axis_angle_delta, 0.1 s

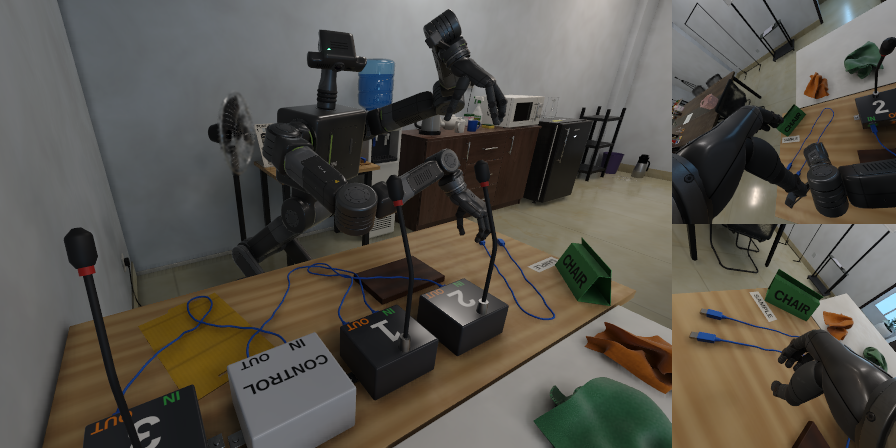R 541 20 854, -2 7 -100, 100 10 -1, 30, tips 15 24 124, 21 69 125, 4 69 125, -13 69 122, -28 71 110. L 504 -24 1174, 0 0 -100, -100 0 0, 96, tips 15 12 123, 21 -106 124, 4 -106 125, -13 -107 122, -28 -104 102. Base. Camera 733 -921 1269, -53 74 -40, 81 58 0

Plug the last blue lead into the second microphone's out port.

right position: 2.2 5.8 -1.1; rotation: 0.05 -0.02 1.00 7.6; gripper: 3.0; thumb: 0.0 0.0 0.0; index: 0.0 0.0 0.0; middle: -0.1 0.0 0.0; ring: 0.0 0.0 0.0; little: 0.0 0.0 0.0
left position: 0.0 0.0 0.0; rotation: -0.15 -0.98 -0.10 0.1
base: 0.0 0.0 0.0
